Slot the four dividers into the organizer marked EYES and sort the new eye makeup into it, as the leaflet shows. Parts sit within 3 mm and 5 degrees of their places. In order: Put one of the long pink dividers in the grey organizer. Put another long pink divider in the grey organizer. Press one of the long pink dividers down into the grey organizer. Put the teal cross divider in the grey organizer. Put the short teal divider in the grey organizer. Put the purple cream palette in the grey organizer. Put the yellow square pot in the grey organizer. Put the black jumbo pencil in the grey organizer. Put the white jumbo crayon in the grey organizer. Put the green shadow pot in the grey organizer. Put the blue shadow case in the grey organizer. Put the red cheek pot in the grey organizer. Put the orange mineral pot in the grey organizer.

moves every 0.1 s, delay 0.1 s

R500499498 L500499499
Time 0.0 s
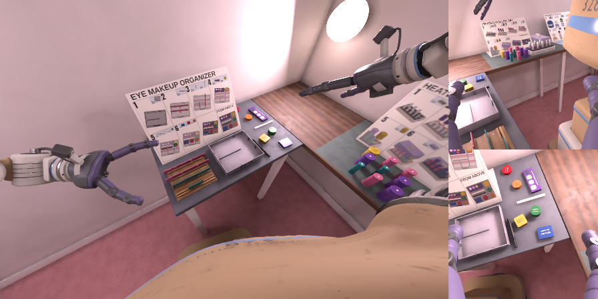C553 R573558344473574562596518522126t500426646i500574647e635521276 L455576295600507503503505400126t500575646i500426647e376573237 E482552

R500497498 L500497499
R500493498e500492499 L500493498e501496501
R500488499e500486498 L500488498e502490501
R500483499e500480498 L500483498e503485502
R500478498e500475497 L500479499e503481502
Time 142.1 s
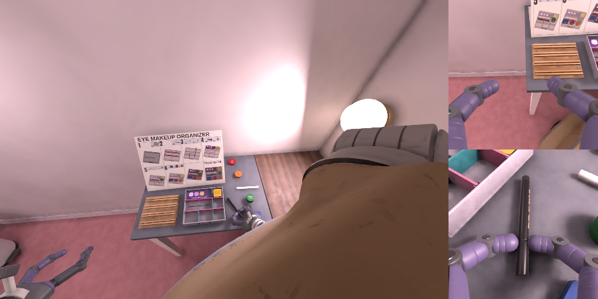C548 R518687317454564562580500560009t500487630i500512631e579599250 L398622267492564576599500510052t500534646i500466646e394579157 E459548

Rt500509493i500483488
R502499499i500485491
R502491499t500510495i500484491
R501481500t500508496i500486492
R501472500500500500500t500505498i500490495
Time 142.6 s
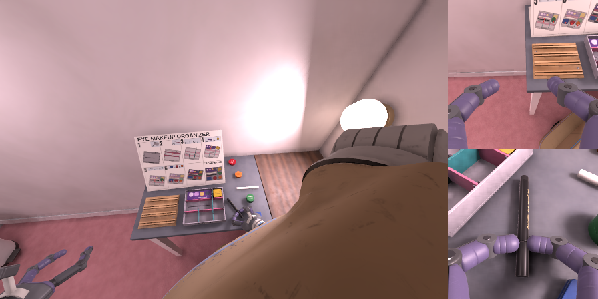C548 R518686317454564562580500560006t500488629i500511630e579599250 L398622267492564576599500510052t500534646i500466646e394579157 E459548

R501468500t500503498i500492496
R499466500500499500500
R496468501500497500500t500504498e515490498
R489478502500491501500t500506497i500490495
R482487503501486501500t500504498i500493496
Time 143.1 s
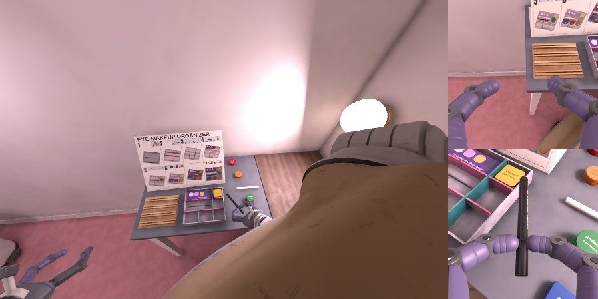C548 R517671317454565560579500561006t500487629i500510630e586593245 L398622267492564576599500510052t500534646i500466646e394579157 E459548

R476494503501482500500
R474496503500481500500
R473497504500480500500t500505498i500492496
R474498503500480501500t500506497i500490494
R474498503499479501500t500507496i500489493
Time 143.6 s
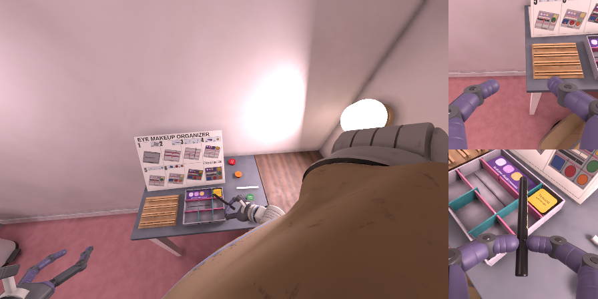C548 R504667318438564545558499582006t500488629i500510630e590596259 L398622267492564576599500510052t500534646i500466646e394579157 E459548

R474498503499479500500t500508495i500487492
R474499504500480500500t500509495i500485491
R473499504500480500500t500510494i500484489
R473499503499480500500
R474499503499480500500t500511494i500483489
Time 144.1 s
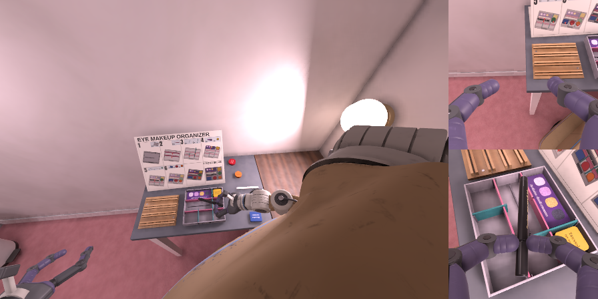C548 R490667319426564520526499597006t500488629i500510630e588601279 L398622267492564576599500510052t500534646i500466646e394579157 E459548

R476499503499481500500
R478499503500483500500
R483498502500487500500
R488498501500490500500
R495499500t500509495i500484491
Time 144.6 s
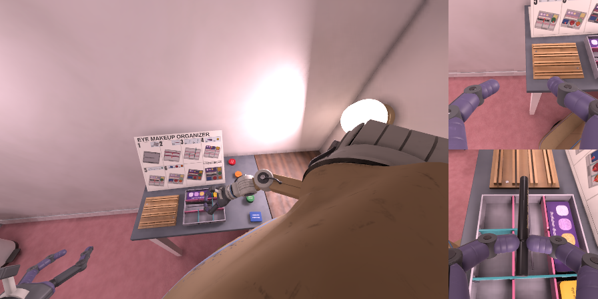C548 R478667319423564497495499600006t500488629i500511630e578603297 L398622266492564576599500510052t500534646i500466646e394579157 E459548

Rt500506497i500489494
Rt500504498i500491496
hold
Rt500505497
Ri500492495
hold
R501498499
hold
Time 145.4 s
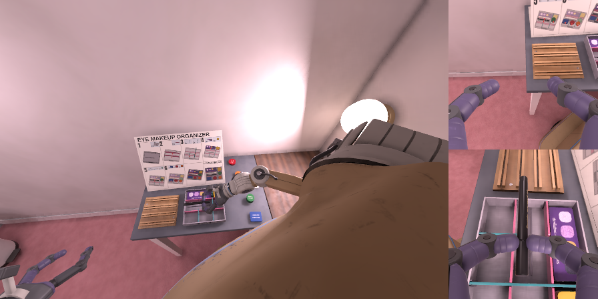C548 R476667320424564493491500600006t500488630i500510631e576603300 L398622266492564576599500510052t500534646i500466646e394579157 E459548

hold
hold
R500503500500500497500
R499509500500500494500
R499514500501500489500
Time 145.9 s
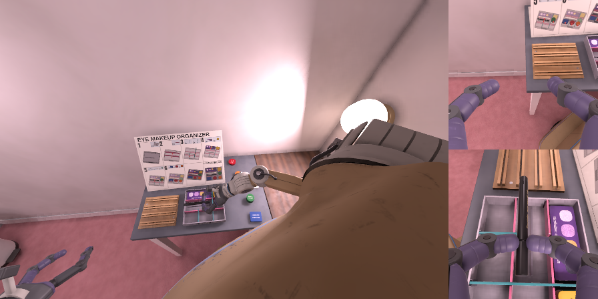C548 R476668320426567493491500600006t500488630i500510631e575603300 L398622266492564576599500510052t500534646i500466646e394579157 E459548

R498517501501500487500
R499517501501500487500i500491494
R499516501501500488500t500507496i500489493
R500513500501500492500t500508495i500487492
R500510500501500496500t500506496i500490494
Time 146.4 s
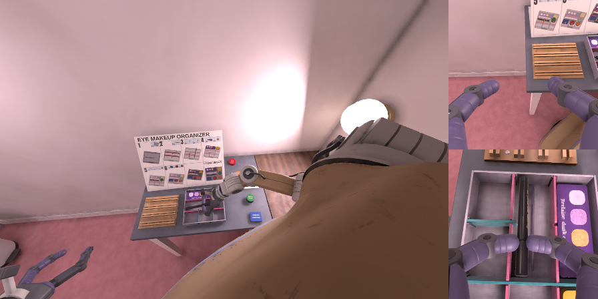C548 R475677320441580494491500600006t500488630i500510631e567605302 L399622266492564576599500510052t500534646i500466646e394579157 E459548

R501505499t500502499i500496498
Rt500499500i500501500
Rt500497500i500503500
R501499500t500495501i500505500
Rt500493501i500507500
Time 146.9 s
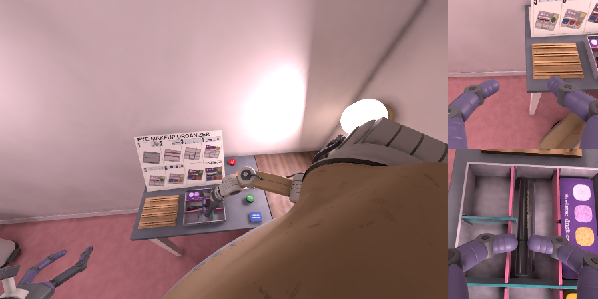C548 R475680320442581495491500600010t500486630i500512631e565605303 L399622266492564576599500510052t500534646i500466646e394578157 E459548

Rt500496500i500505500
Rt500499500
hold
Rt500501500
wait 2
R501490500
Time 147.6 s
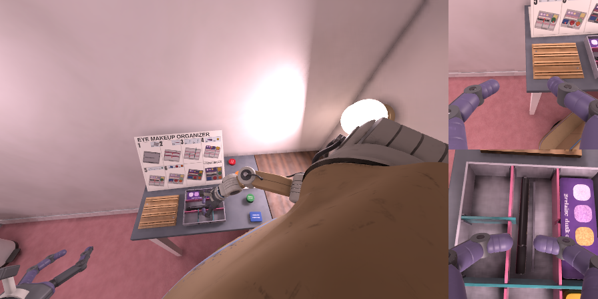C548 R475680320442581495491500600020t500482630i500518631e565605303 L399622266492564576599500510052t500534646i500466646e394578157 E459548

R504480501t500499500i500501500
R515476506
R529478511500501501500
R543483517499501503500
R551488521499500503500
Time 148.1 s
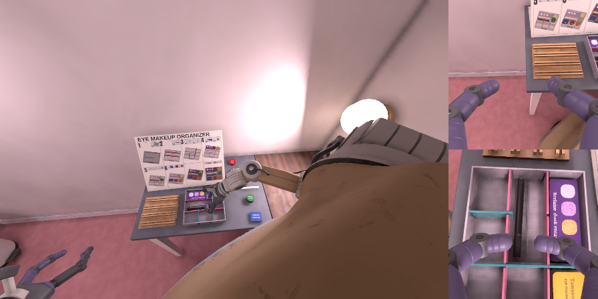C548 R481672323442581496492499600021t500481630i500519631e572603304 L399622266492564576599500510052t500534646i500466646e395578157 E459548

R555492523499500503500
R555493523500500503500e539474508
R555496523500500503500
R555498523500501503500
R554501522499501503500
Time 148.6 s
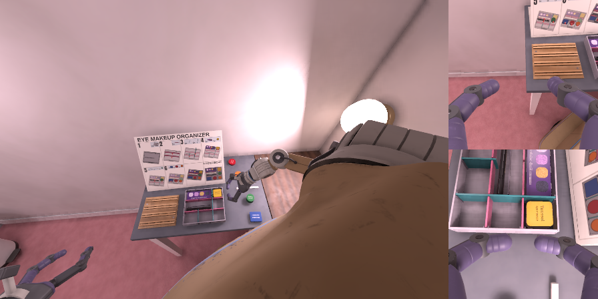C548 R508668334438578495492500600021t500481630i500519631e592592307 L398622266492564576599500510052t500534646i500466646e394579157 E459548

R553503522499501503500
R550504521500500503500
R544503518500500503500
R535502514
R523501509
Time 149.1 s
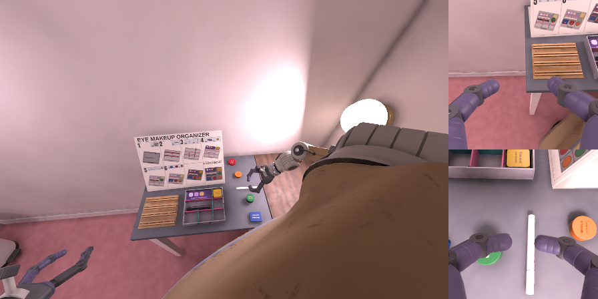C548 R535669346433574495493500600021t500481630i500519631e601581311 L398622266492564576599500510052t500534646i500466646e394579157 E459548

R512500504
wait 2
R500499499
hold
R500500499
R499507499
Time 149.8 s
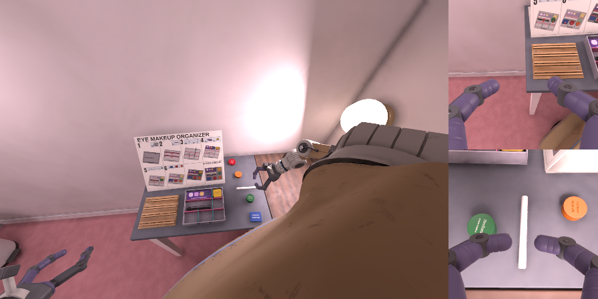C548 R540670348433574495493500600021t500481630i500519631e601581312 L398622266492564576599500510052t500534646i500466646e394579157 E459548

R499516499
R499524499
R499527499501501500500
R499526499
R499523499
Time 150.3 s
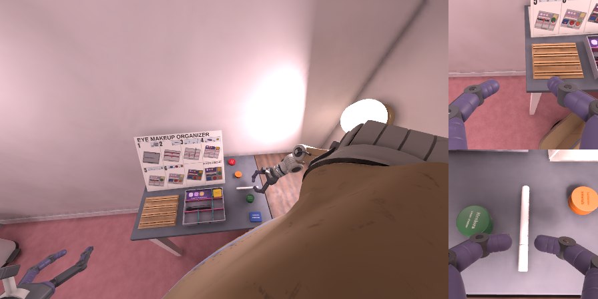C548 R539679348433574496494500600021t500481630i500519631e594586314 L398622266492564576599500510052t500534646i500466646e394579157 E459548

R500517499500500500500
R500512499
hold
R501502499
Rt500505501i500496501
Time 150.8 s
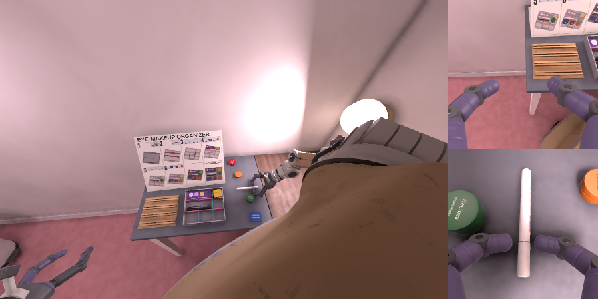C548 R539687348432574496494500600021t500481629i500518630e585590317 L398622266492564576599500510052t500534646i500466646e394579157 E459548

hold
hold
Rt500503500i500495500
Ri500495500
hold
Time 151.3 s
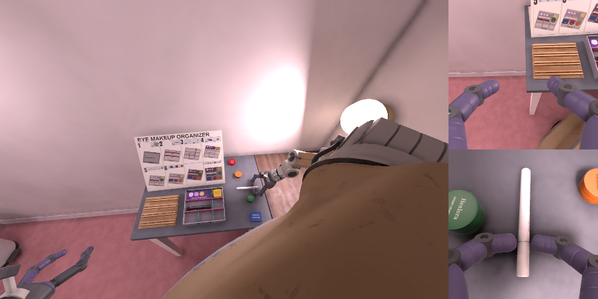C548 R539687348433574496494500600013t500485629i500515630e585590317 L398622266492564576599500510052t500534646i500466646e394579157 E459548

Rt500503501i500496501
Rt500499500i500498499
Rt500504498i500492496
Rt500508495i500486491
R501496498t500509495i500485491
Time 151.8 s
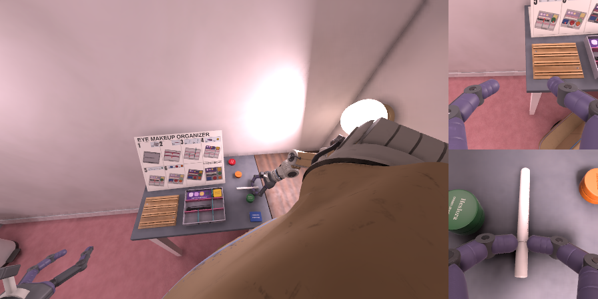C548 R539688348433574496494500600007t500487628i500510629e585590317 L398622266492564576599500510052t500534646i500466646e394579157 E459548

R502488499t500510495i500485491
R501477499t500508496i500487493
R501470499t500505498i500491496
R500467499t500504498i500492496
R498466498t500505497i500491495
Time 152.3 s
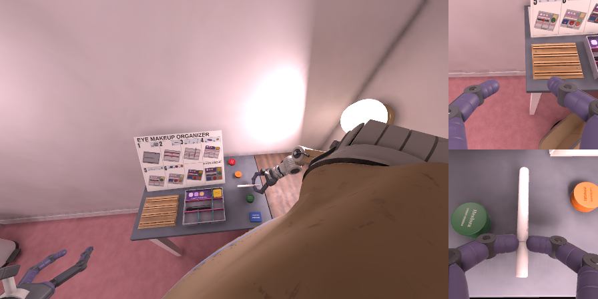C548 R539679348433574496494500600006t500487629i500510630e593587313 L398622266492564576599500510052t500534646i500466646e394579156 E459548

R491470496t500507497i500489494
R478479491t500508496i500487493
R464488486500499501500t500509495i500486491
R453492483t500505497i500490494
R450495482t500503498i500493496
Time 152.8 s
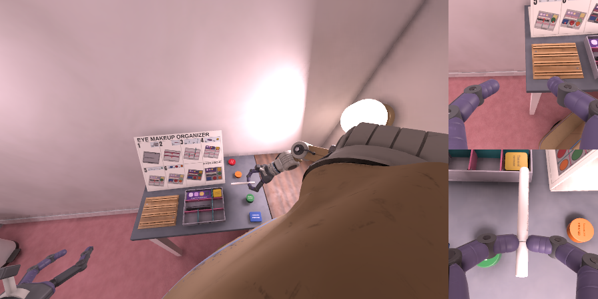C548 R525668343433574496493500600006t500488629i500510630e598585308 L398622266492564576599500510052t500534646i500466646e394579157 E459548

R449496482
R448497481500499500500e478518500
R448497481t500505498i500492496
R448498481500499501500t500506498
R448498481500499501500t500507497i500490495
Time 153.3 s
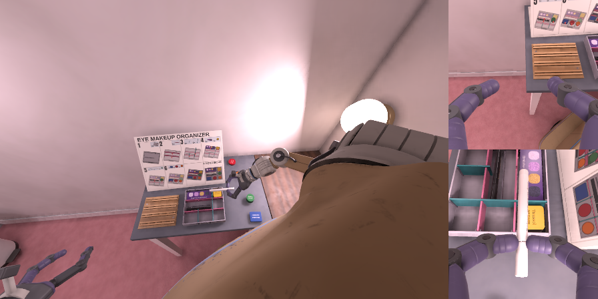C548 R501667335433574495492500600006t500487629i500510630e590593308 L398622266492564576599500510052t500534646i500466646e394579157 E459548

R451499482t500508496i500488493
R456499484t500509495i500486491
R463499487500499500500t500510494i500484490
R474498490t500511493i500482488
R485498494
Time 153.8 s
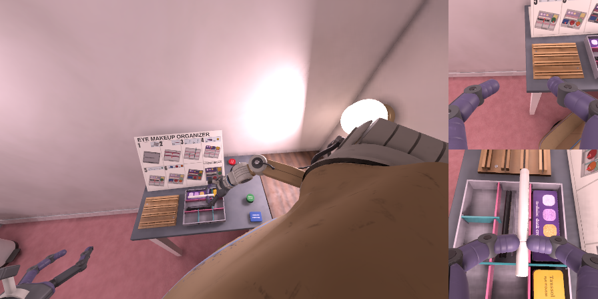C548 R478667327433574493490500600006t500488630i500511630e572602306 L399622266492564576599500510052t500534646i500466646e394579157 E459548

R494499497t500507495i500487492
Rt500504497i500492495
hold
hold
R501502500501500497500i500492496
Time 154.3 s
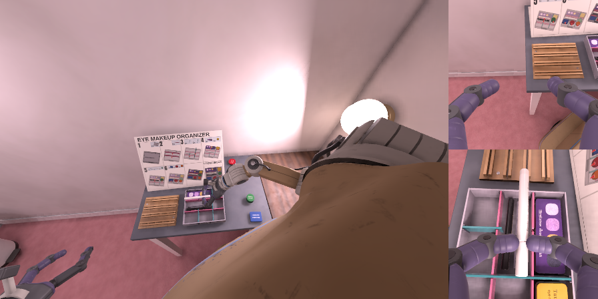C548 R476667326433574493491500600006t500488629i500510630e571603306 L399622266492564576599500510052t500534646i500466646e394578157 E459548

R500505500501500494500
R499509500501501491500
R498512500501501489500
R498515499501500487500t500505497i500491495
R498515500502500487500t500506497i500489494
